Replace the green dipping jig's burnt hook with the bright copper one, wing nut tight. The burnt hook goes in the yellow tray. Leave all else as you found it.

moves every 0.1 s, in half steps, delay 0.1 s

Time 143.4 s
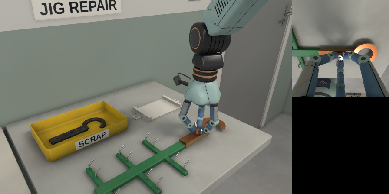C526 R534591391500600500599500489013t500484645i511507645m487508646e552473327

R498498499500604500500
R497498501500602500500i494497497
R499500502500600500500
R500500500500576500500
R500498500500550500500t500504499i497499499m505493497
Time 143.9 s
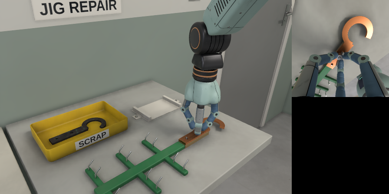C526 R534591391500600500559500419013t500484645i511507645m488508646e552473327

R499498502500526500500t500501500i499500500m502498499
R499496502t500499500i501501500m499501500
R500492500t500497500i503502500m497501500
R500486500t500495500i504502500m496502500
R500480500t500493500i507504501m492503500
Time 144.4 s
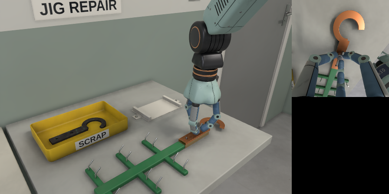C526 R534590391500600500545500410019t500481646i514509645m485510646e552472326

R500476500500496500500i507503501m491503500
R500474500500484500500t500496500i506503501m494502500
R500478500500466500500m498501500
R500486500500436500500
R500494500500410500500
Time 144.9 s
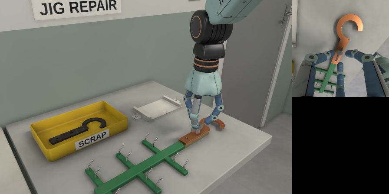C526 R534584391500600500567500426034t500475646i521512646m478513646e553470323

R500500500500398500500
R500500500500398500500
R500500500500396500500
R500500500500396500500
R500502500500398500500
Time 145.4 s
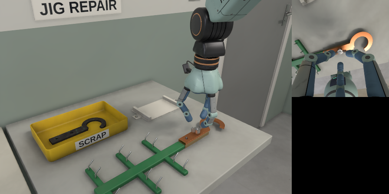C526 R534584391500600500599500513034t500475646i521512646m478513646e553470323

R500500500500400500500
R500500500500398500500
R500500500502396501500
R500500500502398501500
R500500500501396498500
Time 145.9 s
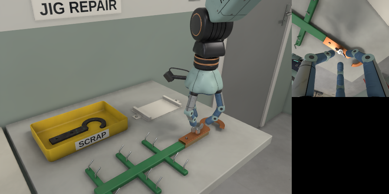C526 R534584391500600500555500583034t500475646i521512646m478513646e554470323

R500500500501396498500
R500500500500398500500
R502500501500398500500
R500500500500396500500
R500500500500398500500
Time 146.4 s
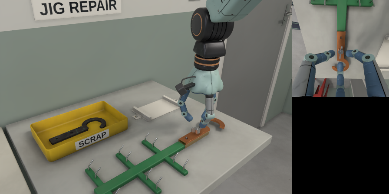C526 R534584391500600500454500589034t500475646i521512646m478513646e554470323

R500500500500396500500
R500500500501396498500
R500500500501396498500
R500500500500398500500
R500500500500398500500
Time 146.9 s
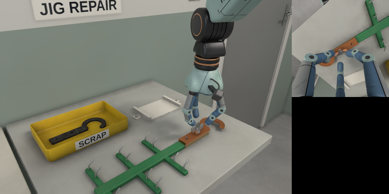C526 R534584391500600500402500521034t500475646i521512646m478513646e554470323

R500500500500398500500
R500500500501398498500
R500500500501398498500
R500500500500402500500
R500500500500424500500
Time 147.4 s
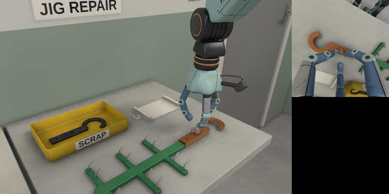C526 R534584391500600500432500427034t500475646i521512646m478513646e553470323

R500500500500450500500
R500500500500474500500
R500500500
hold
hold
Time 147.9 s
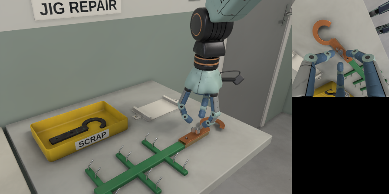C526 R534584391500600500451500413034t500475646i521512646m478513646e553470323

R500504500500500500500
R500512500500498500500
R500520500
R500524500
R500524500
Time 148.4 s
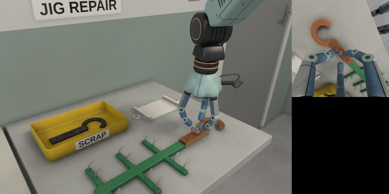C526 R534587391500600500452500412034t500475646i521512646m478513646e553472325

R500522500t500505500i496497500m505497500
R500516500t500501500i499499500m502499500
R500510500t500504499i494497498m506496498
Rt500504500i496498500m504498500
Rt500503501
